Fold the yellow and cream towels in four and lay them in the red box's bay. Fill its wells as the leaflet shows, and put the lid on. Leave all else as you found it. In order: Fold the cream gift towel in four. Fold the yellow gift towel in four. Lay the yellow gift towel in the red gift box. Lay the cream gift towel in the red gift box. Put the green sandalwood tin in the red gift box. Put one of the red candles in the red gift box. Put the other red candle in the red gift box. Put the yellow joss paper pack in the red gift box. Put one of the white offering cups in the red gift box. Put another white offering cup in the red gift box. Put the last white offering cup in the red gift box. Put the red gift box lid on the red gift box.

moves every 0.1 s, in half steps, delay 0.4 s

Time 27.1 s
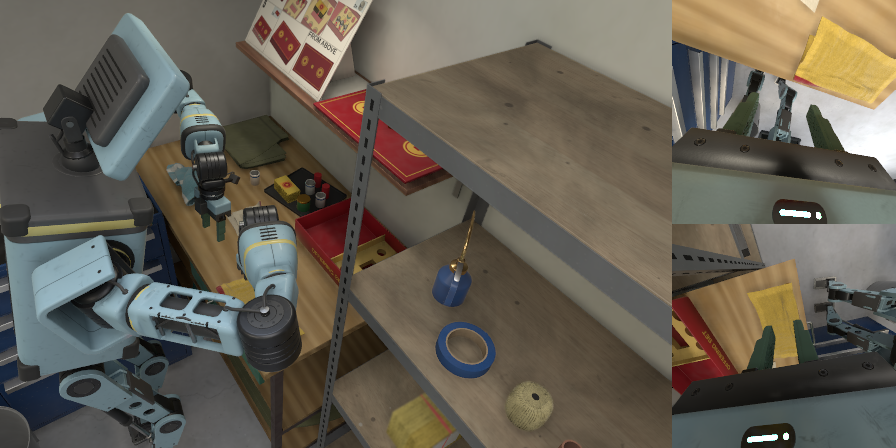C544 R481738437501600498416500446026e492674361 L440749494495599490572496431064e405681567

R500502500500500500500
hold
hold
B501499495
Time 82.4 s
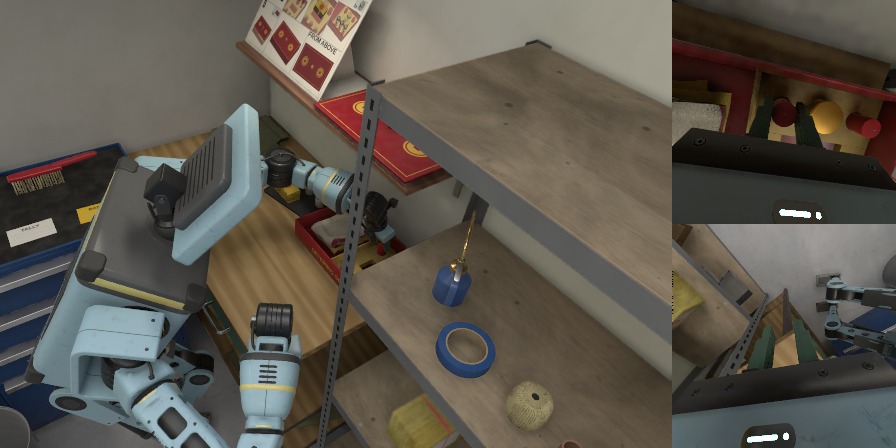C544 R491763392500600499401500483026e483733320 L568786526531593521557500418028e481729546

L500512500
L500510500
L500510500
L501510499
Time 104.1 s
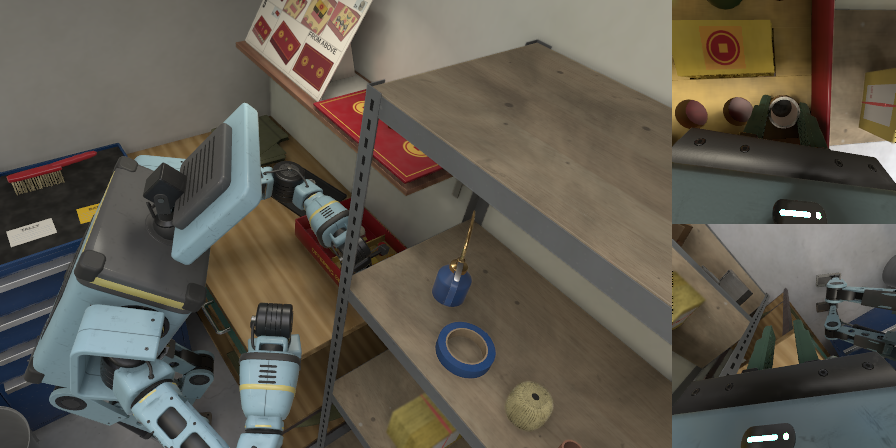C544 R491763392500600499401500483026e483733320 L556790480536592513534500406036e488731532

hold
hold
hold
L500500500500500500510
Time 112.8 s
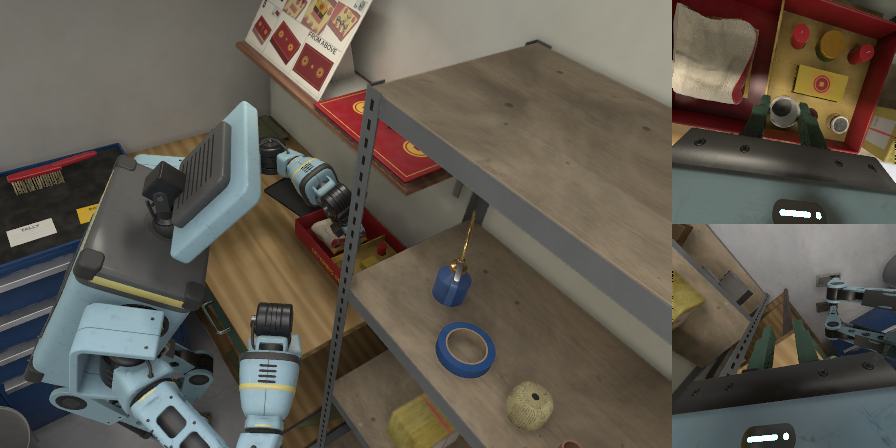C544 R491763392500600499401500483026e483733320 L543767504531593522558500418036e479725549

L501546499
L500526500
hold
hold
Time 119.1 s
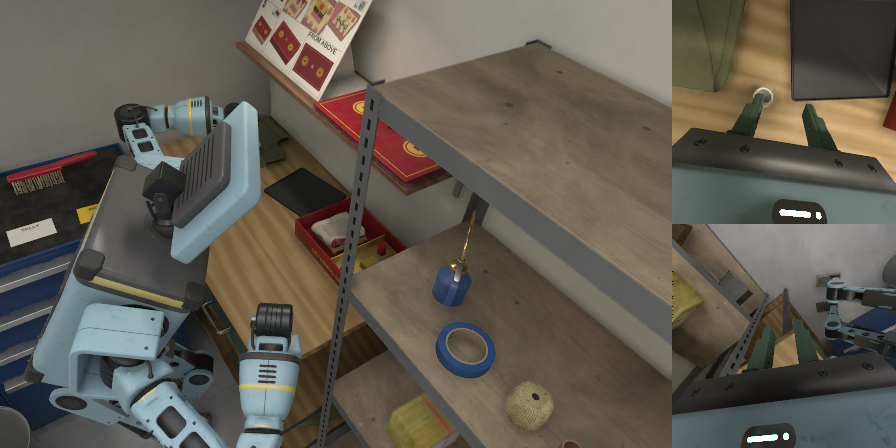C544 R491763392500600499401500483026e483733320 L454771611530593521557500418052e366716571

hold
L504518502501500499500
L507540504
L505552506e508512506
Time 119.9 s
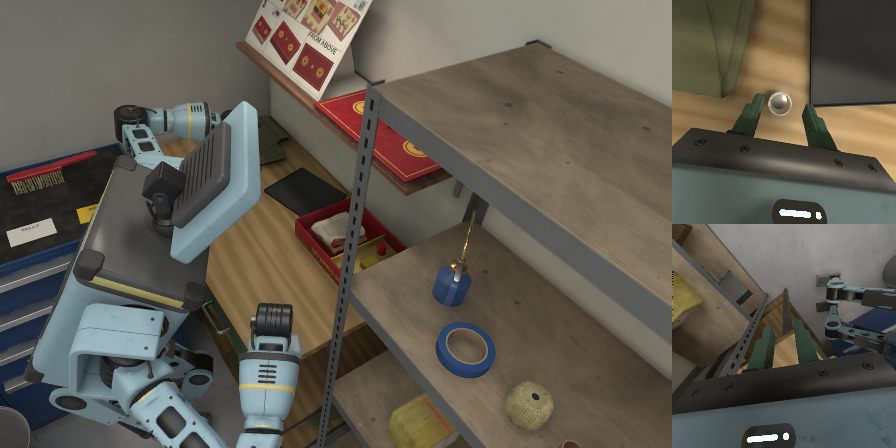C544 R491763392500600499401500483026e483733320 L454781613531593522557500418052e367717572

hold
L500500500
L500500500500500500496
hold
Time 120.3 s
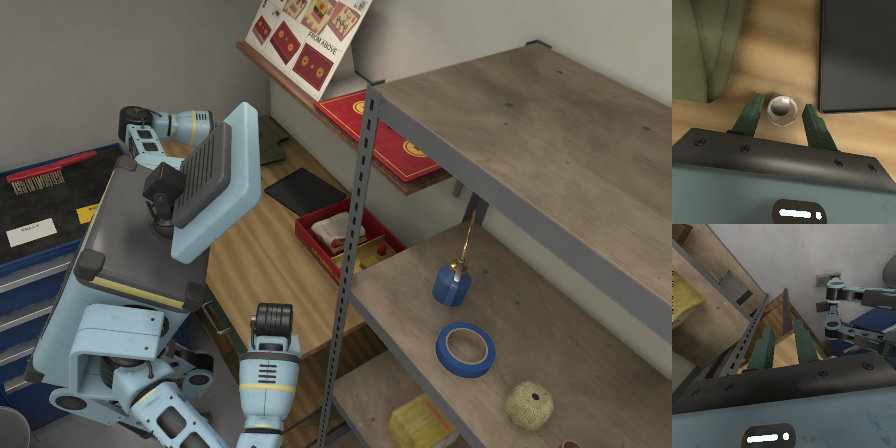C544 R491763392500600499401500483026e483733320 L454791613531593522557500418052e369718573

L500500500500500500496
hold
L500500500500500500496
hold
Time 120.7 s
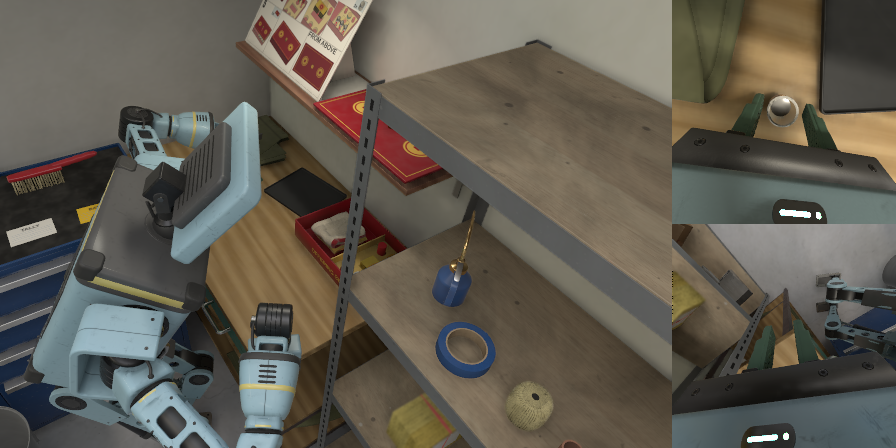C544 R491763392500600499401500483026e483733320 L454791613531593522557500418048e369718573

L500500500500500500496
hold
L500500500500500500496
hold
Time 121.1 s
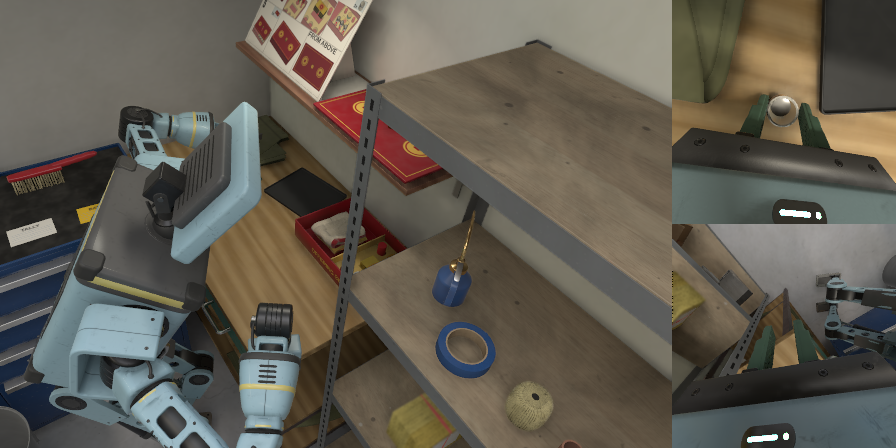C544 R491763392500600499401500483026e483733320 L454791613531593522557500418040e369718573

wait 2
L500474500500500500506
L500446500e487498493
L501420499e487496493
L507406490e493494496
L527418464
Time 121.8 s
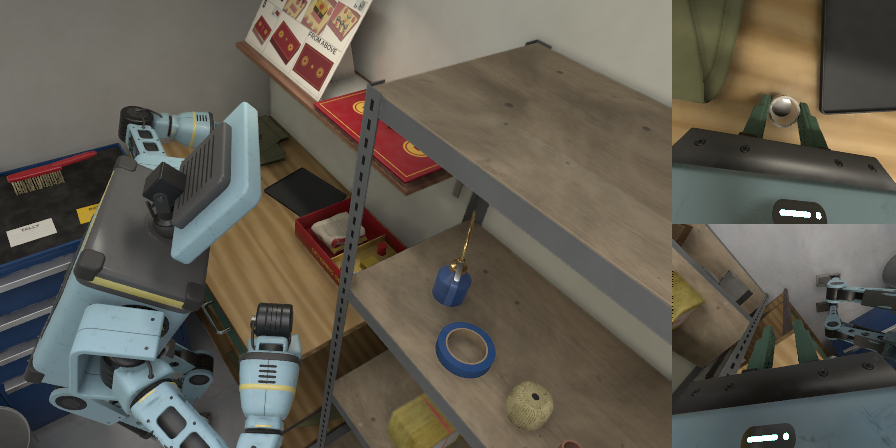C544 R491763392500600499401500483026e483733320 L454790613530593522557500418036e368718573

L550442436
L568472414
L575492405e552506528
L578500402499500499500e566510532
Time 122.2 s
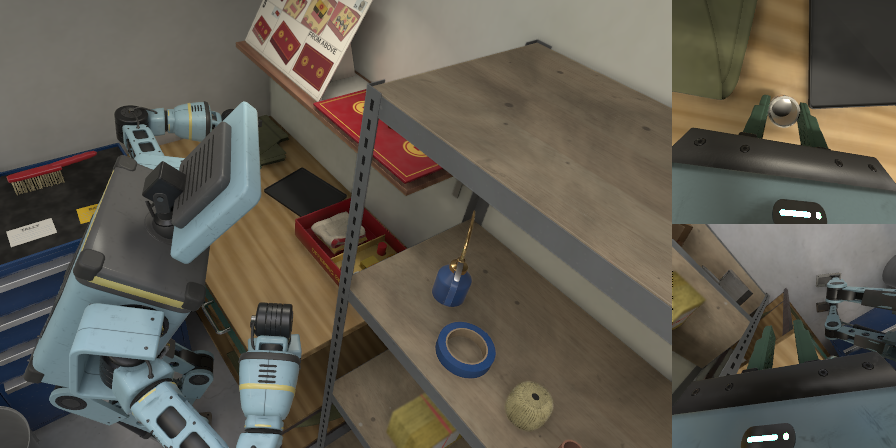C544 R491763392500600499401500483026e483733320 L455772611531593522557500418036e367716572

L578500402e580508532
L576500400e595512531
L576500400
L576500403
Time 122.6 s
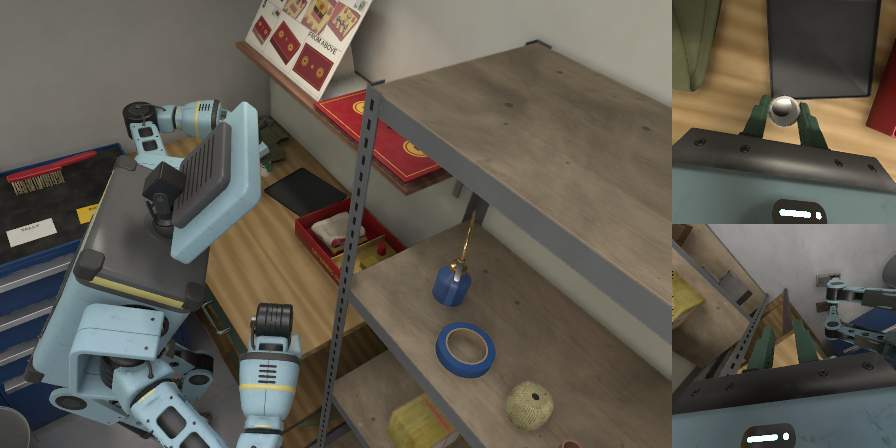C544 R491763392500600499401500483026e483733320 L473767589531593522557500418036e379717578

L578502402
L578500402
L578500402
L576500403
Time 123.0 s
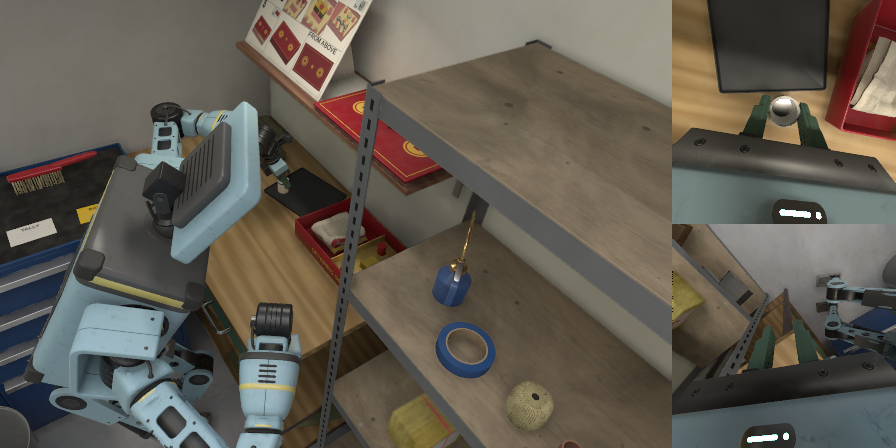C544 R491763392500600499401500483026e483733320 L488767570531592522557500418036e401719584

L576500400e633510466
L576498400
L578498402
L578500402
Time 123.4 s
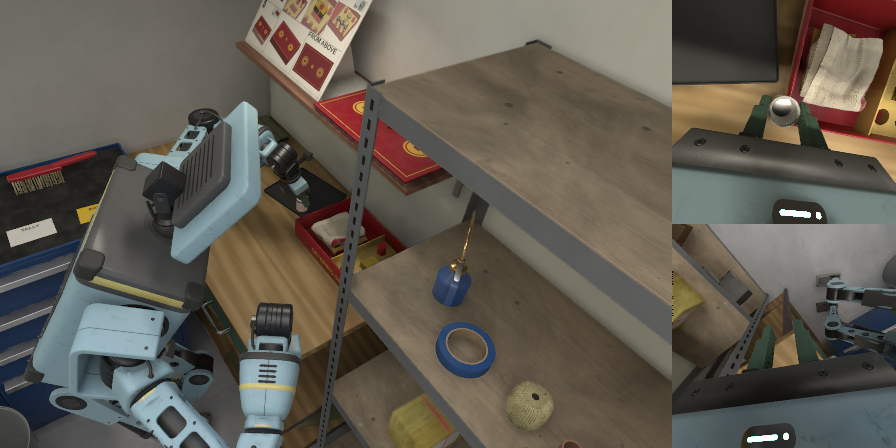C544 R491763392500600499401500483026e483733320 L507767546531592522558500418036e430724582

L576500403
L573506406e594500422
L566516413
L547540439
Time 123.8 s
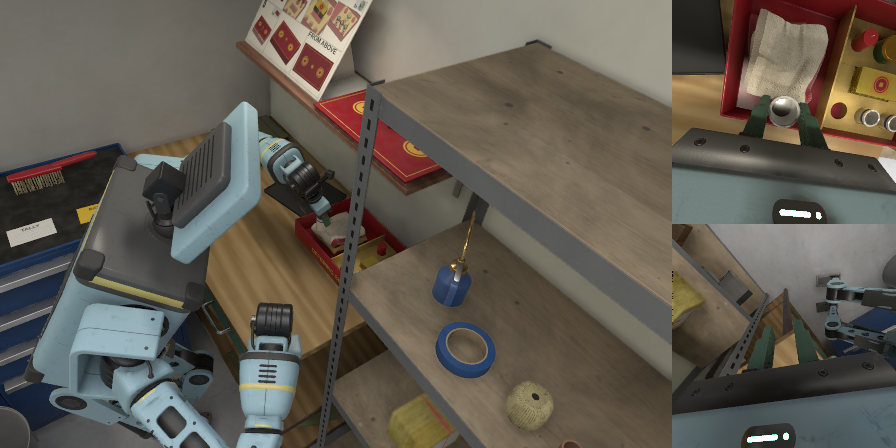C544 R491763392500600499401500483026e483733320 L524767524531593522558500418036e458726570

L525566468
L509564489
L501548499
L500526500
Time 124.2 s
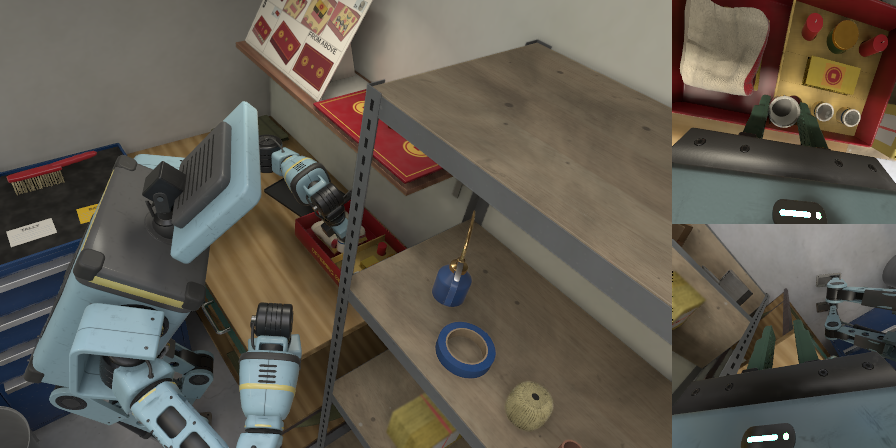C544 R491763392500600499401500483026e483733320 L538771506531592522558500418036e474728555

hold
hold
hold
L499502501
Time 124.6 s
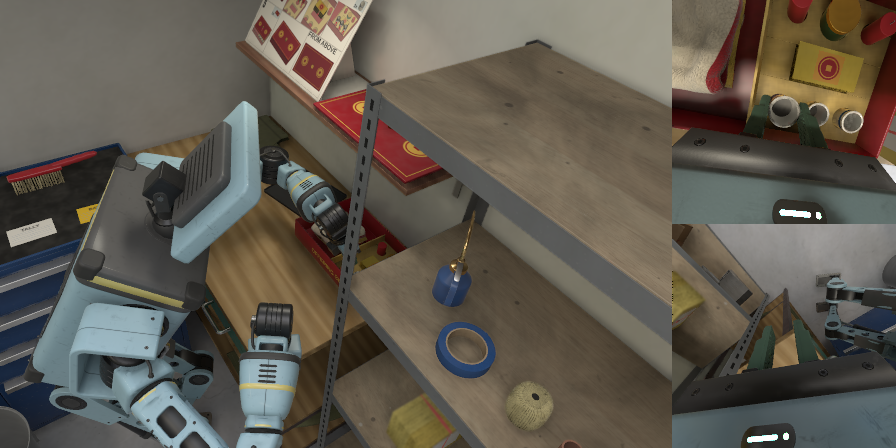C544 R491763392500600499401500483026e483733320 L540782505532592522557500418036e475733553

L499506501
L497510503
L497512503
L497512503
L499510501
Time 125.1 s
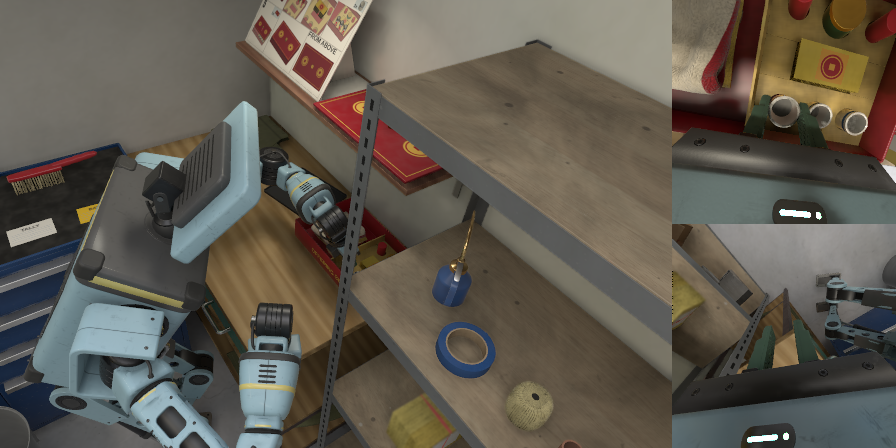C544 R491763392500600499401500483026e483733320 L540783505532592522557499418036e475733554

L500510500
L500510500
L500510500
L500510500
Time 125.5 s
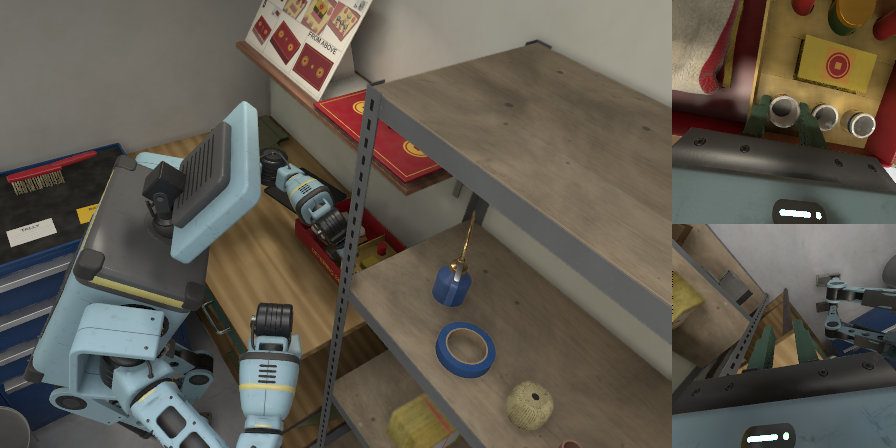C544 R491763392500600499401500483026e483733320 L539786505532592522557499418036e474735554

L500512500
L499512499500500503500
L500512500
L500510500500500500500
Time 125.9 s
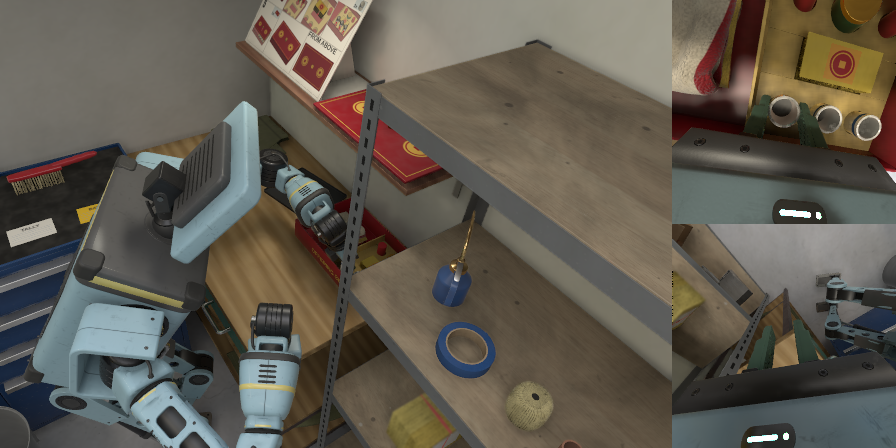C544 R491763392500600499401500483026e483733320 L539788505532592522557499418036e474736554

L500500500500500500500
hold
hold
hold
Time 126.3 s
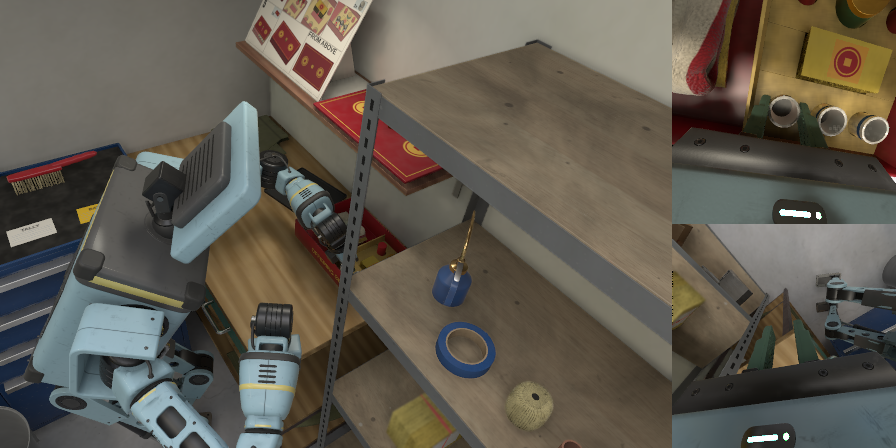C544 R491763392500600499401500483026e483733320 L539790505531592522557500418036e474737553

hold
hold
L500500500500500500510
L500500500500500500509
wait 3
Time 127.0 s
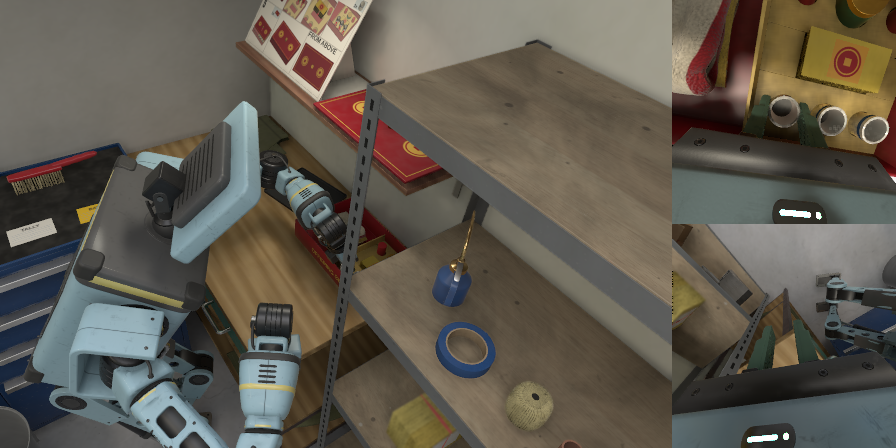C544 R491763392500600499401500483026e483733320 L539790505531593522557500418036e474737553

L500482500
L500458500
L499430499500500497500
L493410498501500499510
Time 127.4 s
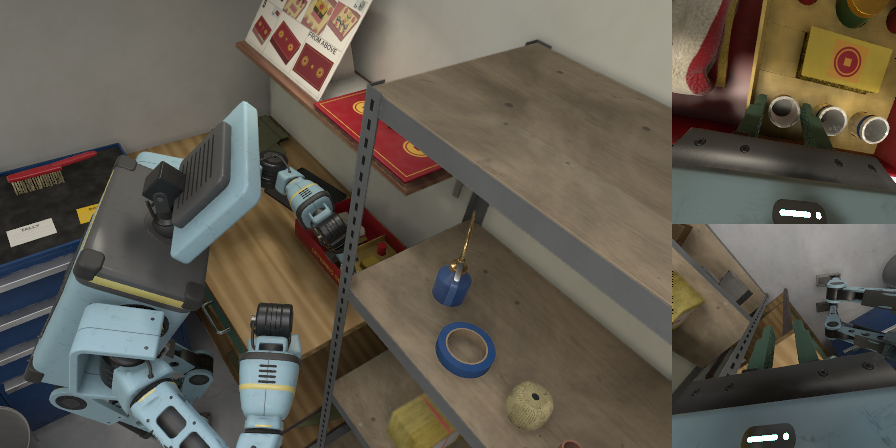C544 R491763392500600499401500483026e483733320 L539790505531593522557500418045e474737553

L476402492504500493500
L454410483510500485500
L437418474516500479500e500438506
L424428470519498474500e504406493
